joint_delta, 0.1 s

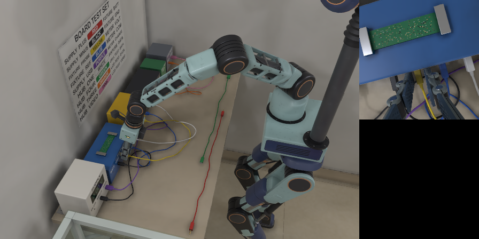R joints -46 52 -28 85 26 35 10, 606 266 59, 26 0 -97, 1 -100 0, 22. Torso joints 358. Base. Camera 165 1074 1074, 19 -70 -68, -96 -27 0

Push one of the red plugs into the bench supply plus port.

R496490497507497503501500 B500500500
